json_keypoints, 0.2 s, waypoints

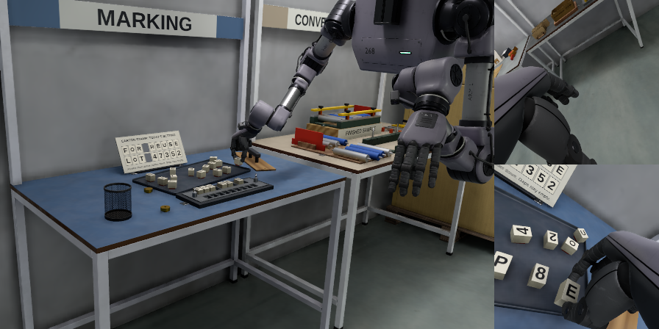R 172 -589 66, 0 -1 -100, 2 -100 1, 13, tips 14 27 124, 22 65 125, 5 44 68, -11 40 60, -27 38 55. L 380 328 260, 1 0 -100, -91 -42 0, 96, tips 15 12 123, 26 -105 124, 5 -106 125, -16 -106 122, -40 -102 103. Base. Camera 1109 854 501, -54 -80 -26, -83 55 5
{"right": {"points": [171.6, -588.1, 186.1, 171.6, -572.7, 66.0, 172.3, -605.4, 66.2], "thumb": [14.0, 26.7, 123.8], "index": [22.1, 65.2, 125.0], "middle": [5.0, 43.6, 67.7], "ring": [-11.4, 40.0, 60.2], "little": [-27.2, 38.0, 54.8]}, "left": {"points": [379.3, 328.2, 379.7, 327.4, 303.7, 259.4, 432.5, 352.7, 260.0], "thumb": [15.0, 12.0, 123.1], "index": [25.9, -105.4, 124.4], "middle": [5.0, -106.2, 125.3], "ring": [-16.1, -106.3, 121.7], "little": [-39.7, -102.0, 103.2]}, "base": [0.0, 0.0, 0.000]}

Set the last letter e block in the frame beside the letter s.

{"right": {"points": [195.0, -534.2, 201.1, 195.2, -524.6, 81.1, 195.7, -544.6, 81.1], "thumb": [16.9, 39.8, 120.1], "index": [21.2, 53.3, 121.6], "middle": [5.0, 43.6, 64.7], "ring": [-11.4, 41.0, 57.2], "little": [-27.2, 39.0, 52.8]}, "left": {"points": [380.4, 330.2, 380.3, 327.0, 306.7, 260.4, 432.8, 354.3, 260.2], "thumb": [15.0, 11.9, 123.1]}, "base": [-0.2, 0.4, 0.001]}
